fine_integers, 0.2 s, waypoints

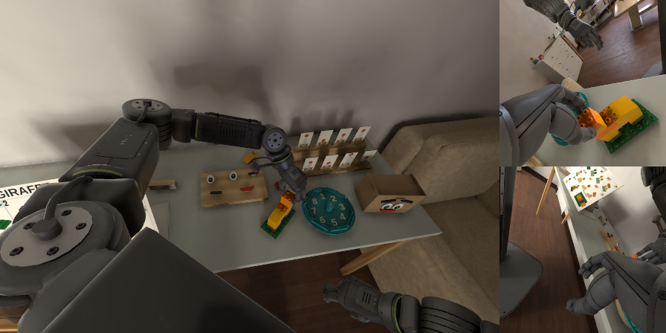R 263 -121 846, -1 0 -100, 7 100 0, 47, tips 13 9 104, 20 68 105, 5 69 105, -9 34 55, -18 32 50. L 452 97 880, 1 0 -100, 17 99 0, 26, tips 14 -18 104, 20 -57 105, 5 -57 105, -9 -36 48, -17 -32 45. Base. Head 31 50. Camera 118 39 1405, 55 33 -77, 52 -86 0
26314,-12141,84646,-1169,-31337,-57,4660,1259,941,10417,1985,6833,10542,546,6889,10502,-851,3419,5526,-1817,3233,4963,45180,9683,87962,2688,31238,-25,2597,1366,-1798,10433,2024,-5659,10538,523,-5651,10474,-885,-3627,4751,-1737,-3184,4497,0,0,0,5414,8778

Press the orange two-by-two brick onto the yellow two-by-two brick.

26386,-12159,84636,-1168,-31329,-62,4658,1302,862,10434,1981,6800,10550,543,6897,10499,-852,3421,5542,-1793,3234,4964,45252,9671,87110,2699,31262,-21,1146,1608,-4241,9672,1822,-4454,10223,428,-4575,10090,-854,-3596,4698,-1681,-3176,4521,-1,0,-2,5406,8777
